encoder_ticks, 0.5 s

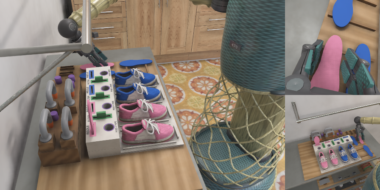R joints 88 65 81 94 -65 -102 -131, 626 -432 41, -54 20 -82, 33 94 1, 52. Torso joints 573. Base. Camera 971 645 721, -37 -69 -63, -88 47 0
3045,2788,2968,3120,1308,888,555,52,573,0,0,2048

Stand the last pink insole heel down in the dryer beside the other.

3047,2789,2968,3124,1305,892,557,41,572,0,0,2048
